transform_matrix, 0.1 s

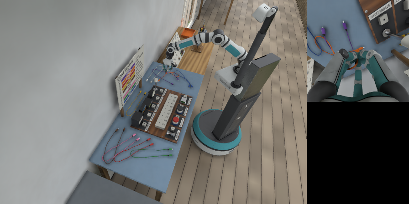R 489 537 970, 0 9 -100, 71 70 6, 1, tips 0 -8 143, 8 -3 144, 5 6 144, -4 8 145, -9 -4 145. Base. Camera -714 1430 2196, 55 -35 -76, -49 -87 4
matrix: -0.702 0.712 -0.004 0.489 0.709 0.700 0.092 0.537 0.068 0.062 -0.996 0.970; gripper: 0.001; thumb: 0.000 -0.008 0.143; index: 0.008 -0.003 0.144; middle: 0.005 0.006 0.144; ring: -0.004 0.008 0.145; little: -0.009 -0.004 0.145
base: 0.000 0.000 0.000

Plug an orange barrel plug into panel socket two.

matrix: -0.673 0.739 0.033 0.503 0.736 0.665 0.131 0.513 0.075 0.112 -0.991 1.030; gripper: 0.033; thumb: 0.000 0.017 0.122; index: -0.028 0.009 0.107; middle: -0.017 -0.023 0.108; ring: 0.017 -0.024 0.108; little: 0.027 0.009 0.108
